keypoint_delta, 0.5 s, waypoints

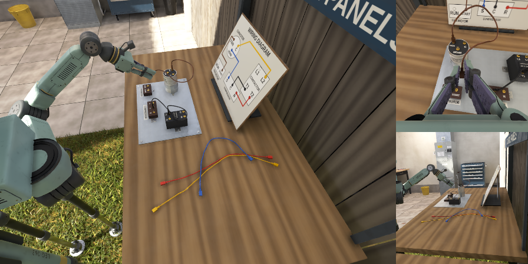R -216 541 757, 69 68 25, 33 1 -95, 10. Base. Camera 1522, 0 79 62, 100 1 0

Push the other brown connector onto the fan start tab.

R477559524513499469502498486 B500501500
